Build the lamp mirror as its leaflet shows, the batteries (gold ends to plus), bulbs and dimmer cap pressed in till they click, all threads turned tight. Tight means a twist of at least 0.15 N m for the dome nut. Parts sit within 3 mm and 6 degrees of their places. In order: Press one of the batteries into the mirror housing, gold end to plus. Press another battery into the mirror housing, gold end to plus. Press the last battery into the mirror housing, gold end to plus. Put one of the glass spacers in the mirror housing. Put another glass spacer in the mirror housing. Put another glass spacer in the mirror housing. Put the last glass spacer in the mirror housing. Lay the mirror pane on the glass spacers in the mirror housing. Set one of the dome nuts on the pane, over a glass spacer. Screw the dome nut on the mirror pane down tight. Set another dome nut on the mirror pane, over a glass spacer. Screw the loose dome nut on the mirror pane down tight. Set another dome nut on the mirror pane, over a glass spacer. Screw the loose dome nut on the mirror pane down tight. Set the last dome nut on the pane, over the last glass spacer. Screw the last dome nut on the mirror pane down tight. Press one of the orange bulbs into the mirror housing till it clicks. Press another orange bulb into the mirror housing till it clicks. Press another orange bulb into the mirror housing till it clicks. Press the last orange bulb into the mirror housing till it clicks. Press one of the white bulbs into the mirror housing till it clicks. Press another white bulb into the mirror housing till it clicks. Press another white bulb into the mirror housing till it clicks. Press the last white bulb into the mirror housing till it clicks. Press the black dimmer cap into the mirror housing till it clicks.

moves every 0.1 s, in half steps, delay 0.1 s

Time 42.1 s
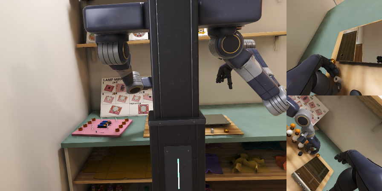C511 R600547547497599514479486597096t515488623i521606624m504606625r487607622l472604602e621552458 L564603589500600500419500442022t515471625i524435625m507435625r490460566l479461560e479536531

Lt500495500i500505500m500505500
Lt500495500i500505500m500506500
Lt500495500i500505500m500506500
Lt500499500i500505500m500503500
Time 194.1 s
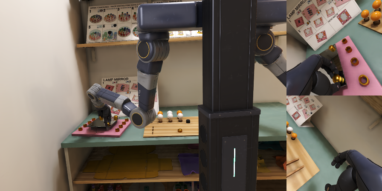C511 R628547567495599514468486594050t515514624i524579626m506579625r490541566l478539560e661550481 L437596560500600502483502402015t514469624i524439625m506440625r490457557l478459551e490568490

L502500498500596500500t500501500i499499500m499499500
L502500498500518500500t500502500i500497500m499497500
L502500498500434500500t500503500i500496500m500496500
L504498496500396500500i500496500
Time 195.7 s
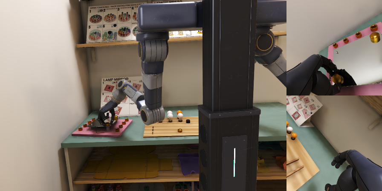C511 R628548567495599513468486594050t515514624i524579626m506579625r490541566l478539560e661550482 L438596560499600500597501523024t515473624i524434625m506434625r490460561l478461556e501568497

L498498498500508500500t501494499i500503499m500503499
L498500496500580500500t502485496i499507498m500507497r500500498l500499498
L500498496500606500500t503474491i498512496m500512495r500500497l501500497
L500498496500610500500t501473489i498512496m500512495l501500497
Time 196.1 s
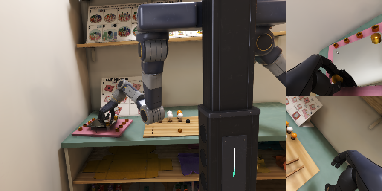C511 R628547567495599513468486594050t515514624i524579626m506579625r490541566l478539560e661550481 L438597560499600500600501495016t517468624i523437625m506437625r490460564l479461557e501569493

L498498496502608502500t500475490i498513496m499513495r500500497l501499498
L496498498502604502500t499478491i499512496m499512495r500500497l501499498
L496498498502602502500t499480493i499511497m499511496l500500498e481502474
L496498498502604502500t498482494i499509498m500509497r500500497l500500498e462498486
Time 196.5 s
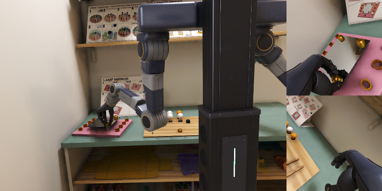C511 R628548567495599513468486594050t515514624i524579626m506579625r490541566l478539560e661550481 L438597560499600500573501432015t517468624i523438625m505437625r490460561l479460555e502571484

L496498498502608500500t499484495i499507498m500508497l500500498
L496498498502610500500t498486495i499506498m501506497r500499497l500499498e436488527
L496498500502610500500t498489496i499504498m500505498l500499498
L496498500502610500500t499493498i500502499m500503499
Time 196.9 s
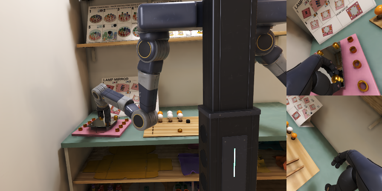C511 R628548567495599514468486594050t515514624i524579626m506579625r490541566l478539560e661550481 L438597560500600501502501400016t516469624i524438625m506437625r490459558l479460553e492569485

L496498500502612500500t500497500i500501500m499501500r500500501l500500501
L496496500502600500500t500500501i500499500m500499500
L498496500502560498500t500501500i500498500m500498500r500501501
Lt499502499i500497500m500496500
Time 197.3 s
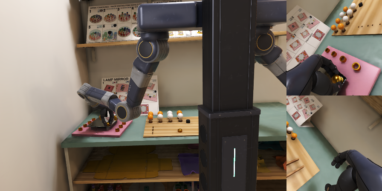C511 R628547567495599513468486594050t515514624i524579626m506579625r490541566l478539560e661550481 L438596560501600501433501426019t518471625i524437625m506437625r490459558l478459553e474562494

Li500497500m500497500l500501500
Li500498500
Lt499501500
Lt499500500
L500500498500472500500
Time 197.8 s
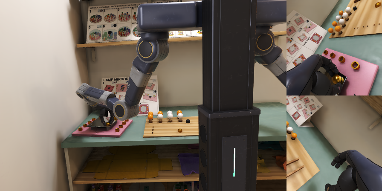C511 R628547567495599513468486594050t515514624i524579626m506579625r490541566l478539560e661550481 L438596560501600501430502428025t517473624i524434625m506433625r490460558l478460553e472560495

L500500498500426500500
L502498498500398500500
L502496498500392502500r500500502l501500501
L502498498500392502500l501500504
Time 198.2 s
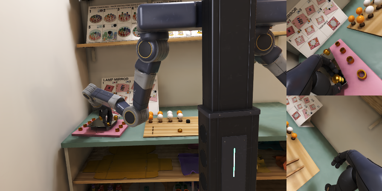C511 R628547567495599513468486594050t515514624i524579626m506579625r490541566l478539560e661550481 L437596560500600501491501400025t516473624i524434625m506433625r490460559l478460553e487568487

L502500500500394500500t499501500i500499500r500499505
L500500500500396500500r500500504l500500504
L500498500500398502500i500499501r500500504l500501502e544506493
L500498500500400502500l500500502e536502514
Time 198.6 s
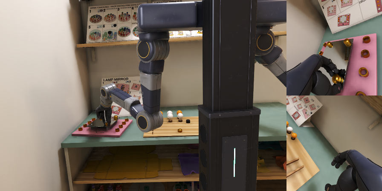C511 R628548567495599513468486594050t515514624i524579626m506579625r490541566l478539560e661550482 L437596560499600501564501423026t515474624i524433625m506433625r491460564l479461558e499571482

L500500500500398500500m501499500r500500502
L500500500500394500500l500500501
L500500500498392500500
L500500500498390500500t500496501i500505500m500504501
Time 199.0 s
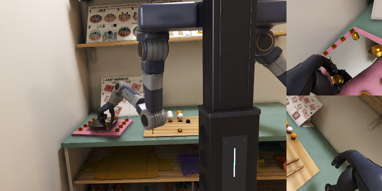C511 R628548567495599513468486594050t515514624i524579626m506579625r490541566l478539560e661550482 L438596560499600501600501492027t515474624i524433626m507433625r491460566l479461559e501569491

L500498500498390500500e495466603
L500498500498424500500t500496500m500505500
L502500500498510500500t500496499i499502499m500501499
L500500496498580500500i500500499m500502499
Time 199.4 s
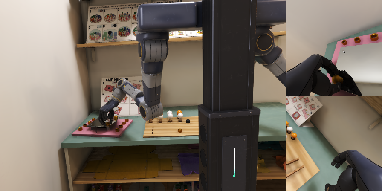C511 R628548568495599513468486594050t515514624i524579626m506579625r490541566l478539560e661550481 L437596561498600500591502541020t515471625i524437626m507436626r491460566l479461559e500565504

L501500494498606500500t500497500
L500500496498610500500t499496499i500502500
L500500498500608500500t499489497i499506499m500504498r499499498l500500498
L500500500502606500500t501484495i498510497m499507497r500500497l501500497e495506456
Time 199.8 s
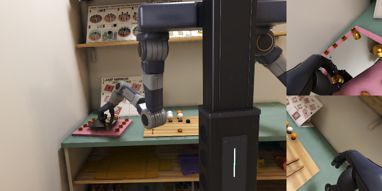C511 R628547567495599514468486594050t515514624i524579626m506579625r490541566l478539560e661550481 L438596560499600500594501465019t516470625i524436626m506437625r491460566l479461559e502570488

L500500500500604500500t501486496e479502474
L500498500500604500500t501488496i499509497m500506498r500500497l501499497e465498490
L500498500502606500500t501489497r500500497
L500498500502610500500i499508498m500505499l500500498e438488525
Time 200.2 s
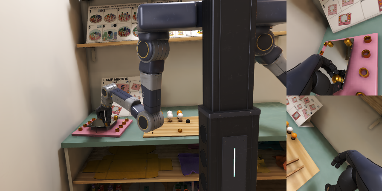C511 R628547567495599513468486594050t515514624i524579626m506579625r490541566l478539560e661550481 L438597560499600501532501405016t516469624i524438625m506438625r490460561l479460555e495570483

L500498500502610500500t500488497r500500497l500500498
L500498500502610500500t500491498i499505499m500503499r500500498
L500498500500610500500t500497499i500501499m501500499r500500501l500499500
L500498498500590500500t500500499i500499500m501498500l500500501
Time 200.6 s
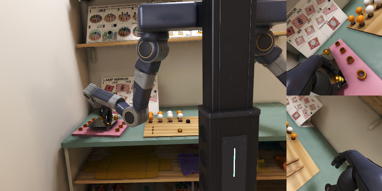C511 R628547567495599513468486594050t515514624i524579626m506579625r490541566l478539560e661550481 L438596560500600501461501408017t516470624i524438625m506439625r490460559l479460553e483566489

L500498498502508500500t500502500i500497500m500497500
L502498498500428500500t499502500i500497500m500497500
L504496496500396500500
L502498498500390500500t500501500
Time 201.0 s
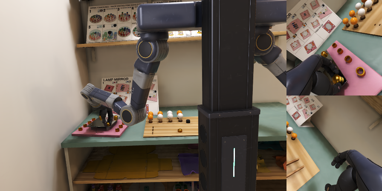C511 R628547567495599513468486594050t515514624i524579626m506579625r490541566l478539560e661550481 L438596560500600501479501402023t515473624i524435625m506435625r490460561l479460555e485567488

L500498498500390500500i500499500m500499500l501500501
L498498500502392502500
L498498500502396502500e550508483
L498498498500398502500m500499500r500500502l500500502e539504504
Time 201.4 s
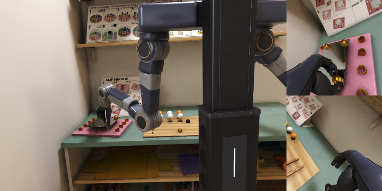C511 R628548567495599513468486594050t515514624i524579626m506579625r490541566l478539560e661550481 L438596560500600501548501412024t515473624i524434625m506434625r491460561l479460555e496570482

L498498498500396502500i500499500e526500521
L498498498500394502500r500499503
L500498500500392502500r500500502l500500502
L498496500500390502500t500498500i499502500m500501500r500500503l500501503
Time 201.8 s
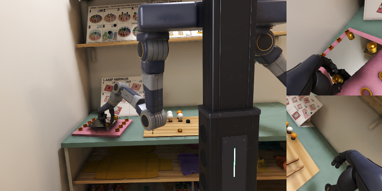C511 R628548567495599513468486594050t515514624i524579626m506579625r490541566l478539560e661550482 L438597560500600501596501472025t515473624i524433625m506433625r491460564l479460557e501570486

L498496500500390502500t500495500i499504500m500504500
L498496498498396500500i500504500
L498498498498464500500t500495499i500502500m500501500
L498498498500552502500t502486496i499506498m500504498r499500498l500499498
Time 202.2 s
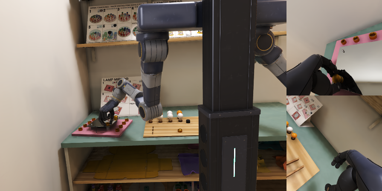C511 R628548568495599513468486594050t515514624i524579626m506579625r490541566l478539560e661550481 L438596560499600500590501543020t515471625i524436625m506436625r491460566l479461560e499565504

L500500496500598502500t503476491i498510496m500509495r500500497l501500497
L500498496500608502500m500510496
L498498496500608500500t500478492i499511497m500511496r500500497l501500497
L496498498500606500500t500477491i498512496m499512495r500500497
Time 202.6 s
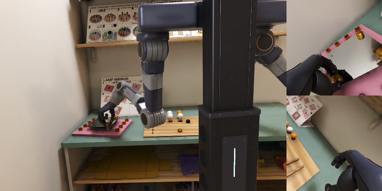C511 R628547567495599514468486594050t515514624i524579626m506579625r490541566l478539560e661550481 L438597560499600500597501474016t518467623i523437625m506436624r491460563l479461557e501569490

L496498498502604502500t499477491l500500498e492504465
L498496500504602502500t499478492i498510497m499510496r500500497l500500498e476500478
L498496500502604500500t499481493i499509498m500509497l500500498e457496496
L496498500502608500500t498482494i499508498m501508497r500500497l500499498
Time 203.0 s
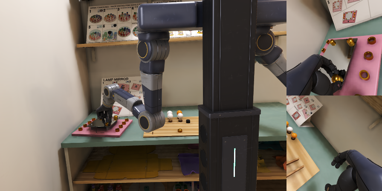C511 R628547567495599513468486594050t515514624i524579626m506579625r490541566l478539560e661550481 L438597560500600501551501414015t517468624i523438625m505437624r491460560l479461554e499571482

L496498500502610500500t498483494i499507498r500499498l500499498
L498498500502610500500t498486496i499505498m501506498
L498498500502610500500t499493498i500503499m500503499
L498498500502610500500t500499500i500499500m499500500r500501501l500501501
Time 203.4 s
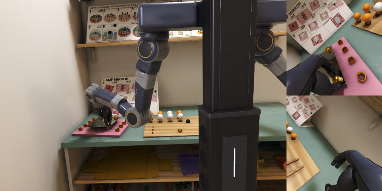C511 R628548567495599513468486594050t515514624i524579626m506579625r490541566l478539560e661550481 L438597560500600501471501404016t517469624i524438625m506437625r491459558l479460552e485567488

L498498500502582500500t500501500i500498500m499498500
L498496500502538498500t499502500i500497500m500497500
Li500497500m500497500
L502498498500500500500m500499500
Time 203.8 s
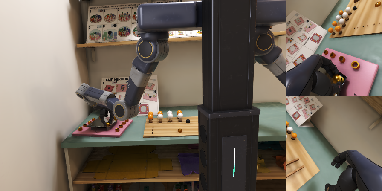C511 R628548568495599513468486594050t515514624i524579626m506579625r490541566l478539560e661550481 L437596560501600502430502429022t517471624i524435625m505435625r491460559l478461553e472560495

hold
Lt500500499
L500500500500472500500
L500498500500426500500
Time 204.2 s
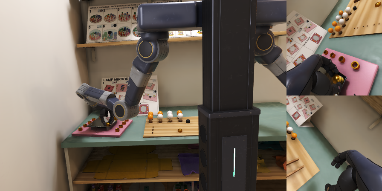C511 R628547567495599513468486594050t515514624i524579626m506579625r490541566l478539560e661550481 L437596560501600502432502426023t517472624i524434625m505434625r491460559l478461553e472560495

L502498498500398500500
L502498496500392500500
L502498498500392500500
L500498500500392500500r500500501l500500501
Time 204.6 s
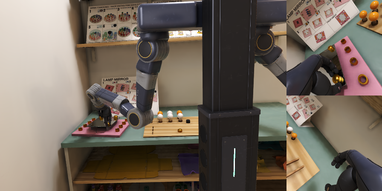C511 R628547567495599513468486594050t515514624i524579626m506579625r490541566l478539560e661550481 L438596560500600501500501400024t517472623i524434625m505434625r491460559l478461553e487568487

L500498500500396500500t499501500m501499500r500500503l500500502
L500498500500398502500r500500503e541506490
L500498500500398502500r500500503e533502513
L500500500500398502500t499501501r499499504l500500502e521498532
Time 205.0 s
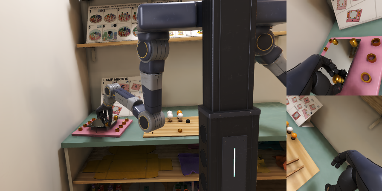C511 R628548567495599513468486594050t515514624i524579626m506579625r490541566l478539560e661550481 L438596560500600501571501430025t516473623i524434625m506434625r491460561l478461555e499571482

L498500500500394500500i500499501m500499501
L500500498498392500500r500500502
L498498498498390500500t500495500i500504500m500504500r500500502l501500503
L498498500498390500500t500497499i500503499m500501499
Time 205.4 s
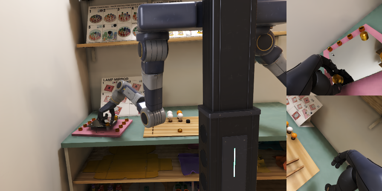C511 R628548567495599513468486594050t515514624i524579626m506579625r490541566l478539560e661550482 L438596560499600501600501502026t515474624i524433626m506433626r490460565l478461557e501569491

L500498500498424500500t501489497i499507498m500505498r500499500l501500501
L502498500498508502500t502480494i498510497m500508497r500500497l500500498
L500500496498580500500t503472490i498514496m500513495
L499498494500606500500r500500497l501500497
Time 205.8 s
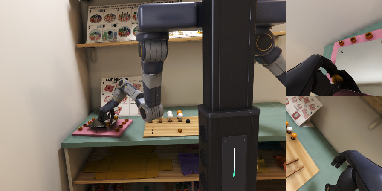C511 R628548568495599513468486594050t515514624i524579626m506579625r490541566l478539560e661550481 L438597561498600500597502526017t515469623i523437625m506437624r490460564l479461558e500566502

L498498496500608500500r500500497
L498498498500608500500t500476491r500500497l501499498
L498498498500606500500t499480493i498511497m499509497r500500497l500500498e495506456
L498498498502602500500t499483494i498509497m499507497r500500497l500500498e481502472
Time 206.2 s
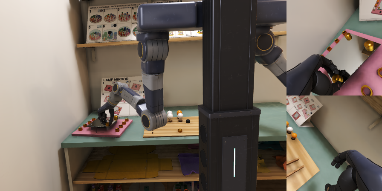C511 R628547567495599513468486594050t515514624i524579626m506579625r490541566l478539560e661550481 L438596560499600500585501447016t517468624i524438625m506437624r490460561l479460555e502570485

L498498500502602500500t499486496i498507498m500506498l500500498e467498489
L498498500502606500500t499488496i498505498m500505498r500499497l500499498e450494507
L498498498502610500500t498490497m501504499
L498498500502612500500t499490497i499504499m500503499l500499499
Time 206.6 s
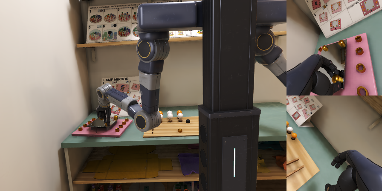C511 R628547567495599514468486594050t515514624i524579626m506579625r490541566l478539560e661550481 L438597560500600501523501403017t516469624i524438625m506437624r490460558l479460552e495570482

L498498500502610500500t499494498i500503499m500502499
L498498500500610500500t500498500i500501500m500501500r500500501
L498498500500590500500t501500500i500499500m500499500l500501501
L498496500502510498500t500501500i500497500m500497500
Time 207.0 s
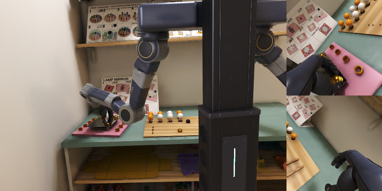C511 R628547567495599514468486594050t515514624i524579626m506579625r490541566l478539560e661550481 L438596560500600501445501417018t516471624i524438625m506437625r491459557l479459552e478564491

L500496498500430498500t499502500i500497500m500496500
L502498498500396500500m500498500
L502498498500392500500
L502498498500392500500t500500499
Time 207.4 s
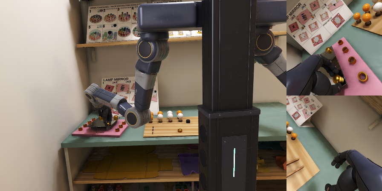C511 R628547567495599513468486594050t515514624i524579626m506579625r490541566l478539560e661550481 L438596560500600501500501400024t516473624i524435625m506434625r491459558l478460553e489569486

L500498500500394500500i500499500r500500502l501500502
L500500500502396500500t499501500m500499500r500501504l500500502e548508483
L498500500500398500500i500498500l500500504e538504502
L500500500500398500500i500499500m501499501r500502503e525498524
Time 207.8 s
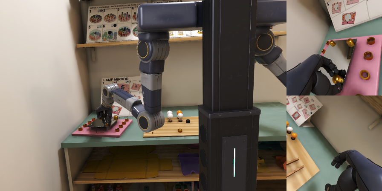C511 R628548567495599513468486594050t515514624i524579626m506579625r490541566l478539560e661550481 L438596560500600501564501423025t516473624i524434625m506434625r491460561l479460554e499571481

L498498500500396502500r500500502l500500503
L500500500498392500500r500500502
L498498500498390500500t500498500i500502500m500503500r499499503l501501503
L500498500498390500500t500495500i500504500m500505500
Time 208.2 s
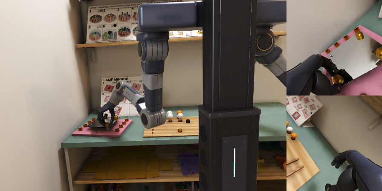C511 R628548567495599513468486594050t515514624i524579626m506579625r490541566l478539560e661550481 L438596560499600501600501492026t515474624i524433625m507433626r491460564l478460558e501570489

L500498500498396500500i500504500m500504500
L500498500498464500500t500495499i499501500m500502499
L500498498498550500500t502486496i499505498m499505497r500499498l500500498
L500500496500598500500t503478492i498509497m499510495r500500497
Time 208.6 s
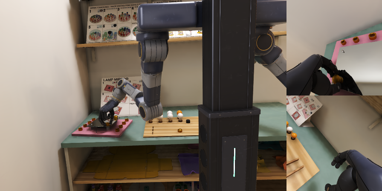C511 R628548568495599513468486594050t515514624i524579626m506579625r490541566l478539560e661550481 L437596560499600500594501534020t515471624i524436625m506437625r490460566l479461560e499565504

L500498496500608500500l501500497
L500498498500608500500t500478492i499511497m500511496r500500497l501499497
L498498500500606500500t498479493r500500497
L498498500502604502500t498480493m500510496l500500498e490504467
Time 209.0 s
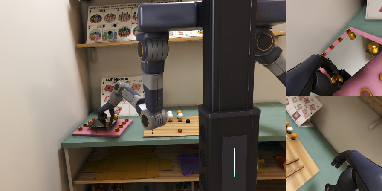C511 R628547567495599513468486594050t515514624i524579626m506579625r490541566l478539560e661550481 L438597560499600500590501456016t518468624i524437625m506438625r490460562l479461556e502570486

L498498500502602500500t498481493i498509497m500509496r500500497l500500498e474502481
L498498498502604500500t498484495i498506498m500507497l500500498e456498499
L498498498502608500500t498486496i499505499m500506498r500499497l500499498
L498498500500610500500t498488496l500499498
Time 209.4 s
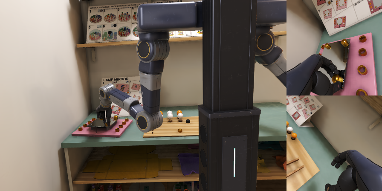C511 R628548567495599513468486594050t515514624i524579626m506579625r490541566l478539560e661550481 L438597560499600501532502405016t516469624i524438625m506438625r490460559l479460554e497570482

L498498500500610498500t497489497i499505499
L498498500500610498500t499495499i499502499m500503499
L498498500502610498500t500499500i500499500m500499500r500501501l500501501
L498498500502582498500t500501500i500498500m500498500
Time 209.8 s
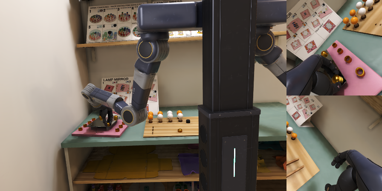C511 R628547567495599513468486594050t515514624i524579626m506579625r490541566l478539560e661550482 L438597560500600501452501412018t516470624i524438625m505438625r490459557l478459552e481566490

L498498498500538498500t499502500i500497500m500496500
L500498498i500497500
hold
Lt499501499i500499500
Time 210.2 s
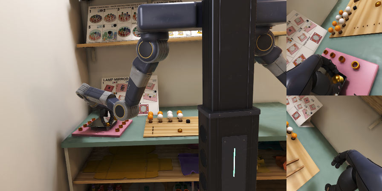C511 R628548568495599513468486594050t515514624i524579626m506579625r490541566l478539560e661550482 L437596560501600501430502428023t516472624i524435625m505434625r490460558l478460553e472561495

L500498498500472500500
L500498498500426500500
L502498498500398500500
L502498498500392500500
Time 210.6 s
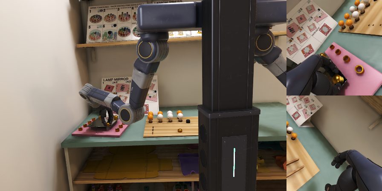C511 R628547567496599513468486594050t515514624i524579626m506579625r490541566l478539560e661550481 L437596560501600501461501408024t516473623i524434625m505434625r490460558l478460553e478564492

L502498498500392500500t500500501m500499500r500500502l501500502
L500498498500394500500r500500503
L500498500500396502500i500499500m501499500
L500500500500398502500r500500502l500500502e543504489
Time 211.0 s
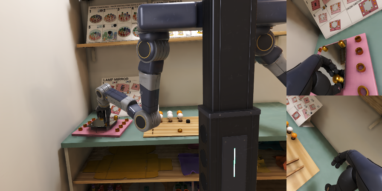C511 R628548567495599513468486594050t515514624i524579626m506579625r490541566l478539560e661550482 L438596560500600501549501413025t516473624i524434625m506433625r490460561l479460555e497571482

L500500500500400502500r500500502e533500513
L500500500500398500500r500500502l500500502
L500498500500394500500t499500500r500500502l500500502e505492552
L500500500498392500500r500500502
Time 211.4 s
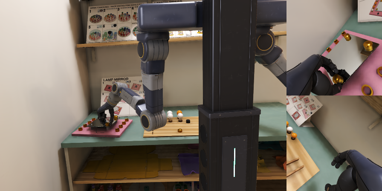C511 R628548567495599513468486594050t515514624i524579626m506579625r490541566l478539560e661550481 L437596560499600501596501472025t515473624i524433625m506433625r490460563l478461557e501570487

L500500502498392500500t500495500i500504500m500505500r500499503l500500502
L498498500498390500500
L502498500498424500500t500499500i500504500m500504500
L502498498498510500500t501494498i500500499m500500499r499500500
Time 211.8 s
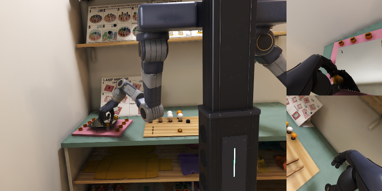C511 R628548568495599513468486594050t515514624i524579626m506579625r490541566l478539560e661550481 L437596560498600501592501539020t514472625i524436625m506436625r490460566l478461559e500566502

L500500496498580500500t501488497i499502499m499504498r500500497l501500498
L500500496498606500500t502484495i499505498m499506497
L500498498500608500500t501479493i499509497m500509496r500500497l501499497
L498498498500606500500t500477491i499511496m500510495r500500497
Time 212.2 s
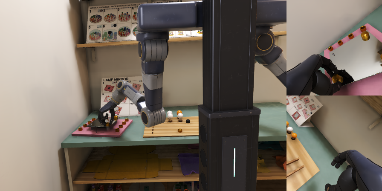C511 R628547567495599514468486594050t515514624i524579626m506579625r490541566l478539560e661550481 L438597560499600500599501484017t517469624i523436625m506437625r490460564l479461557e501569492

L498498498500606500500i498512496m500511495r500500497l500500498e493506456
L498498500502604500500t499478492i498511497r500500497l500500498e479502472
L498496500502602500500r500500497l500500498e465500490
L498498500502606500500l500499498
